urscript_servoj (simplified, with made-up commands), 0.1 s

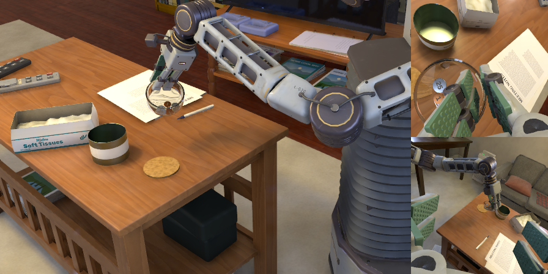R joints 32 59 11 111 -63 87 -30, 499 -313 437, 34 84 -42, 93 -36 2, 112. L joints 64 12 -48 74 -133 80 67, 760 -11 180, 46 -31 -83, 27 -84 47, 14. Torso joints 67. Camera 556 1283 795, 7 -85 -52, -100 -4 -7
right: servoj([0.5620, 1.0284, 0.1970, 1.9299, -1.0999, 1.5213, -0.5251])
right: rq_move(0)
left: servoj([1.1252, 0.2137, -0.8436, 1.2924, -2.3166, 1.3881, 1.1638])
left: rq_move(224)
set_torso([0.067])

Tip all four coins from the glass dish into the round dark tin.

left: servoj([1.1283, 0.1918, -0.7951, 1.1916, -2.3200, 1.2450, 1.1691])
left: rq_move(255)
